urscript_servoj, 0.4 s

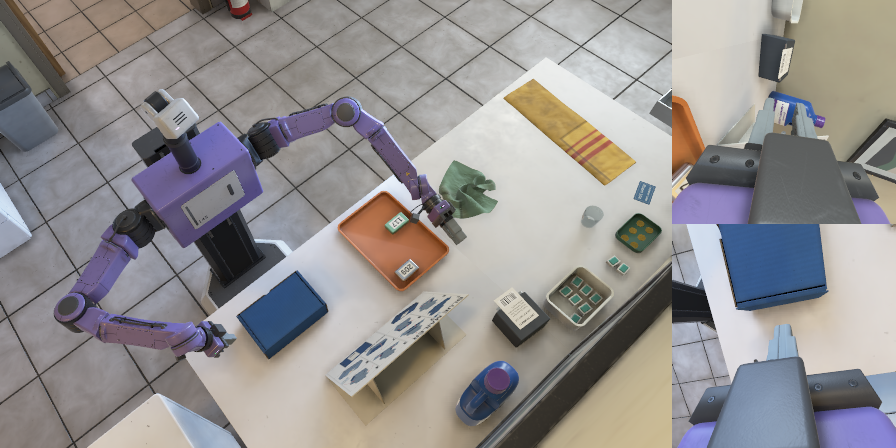R joints 98 66 86 106 -40 -91 -24, 491 -217 140, 1 42 -91, 100 -2 1, 0. L joints 126 59 17 75 -91 22 109, 704 525 143, 96 -7 -26, 26 -1 97, 26. Torso joints 736. Base. Camera 1125 -175 1637, -42 26 -87, 63 77 -8
servoj([1.7158, 1.1511, 1.5081, 1.8541, -0.6943, -1.5869, -0.4125]) # right
rq_move(255) # right
servoj([2.1986, 1.0271, 0.2971, 1.3133, -1.5876, 0.3783, 1.9018]) # left
rq_move(184) # left
set_torso([0.736])
set_base([0.000, 0.000, 0.0000])

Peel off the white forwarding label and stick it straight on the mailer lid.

servoj([1.7085, 1.1322, 1.5053, 1.8251, -0.6913, -1.5878, -0.4231]) # right
servoj([2.1626, 0.9993, 0.3046, 1.2799, -1.5958, 0.3897, 1.9319]) # left
set_base([0.031, 0.000, 0.0003])
